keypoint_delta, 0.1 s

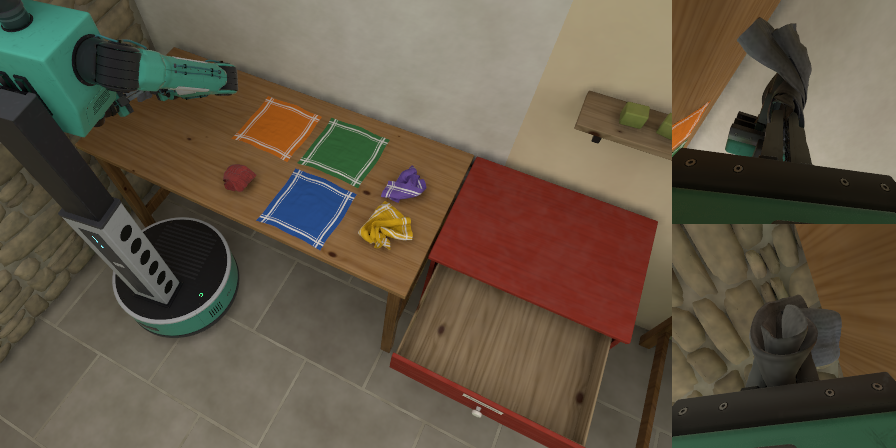R -842 1422 1573, -77 34 54, 18 93 -33, 19. L -859 1404 1514, 61 13 78, -33 -85 41, 4. Base. Camera 2385, -3 85 52, 100 4 0

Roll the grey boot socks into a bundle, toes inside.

R500500500501504499499496502 L504501504503503498497497504 B500500500
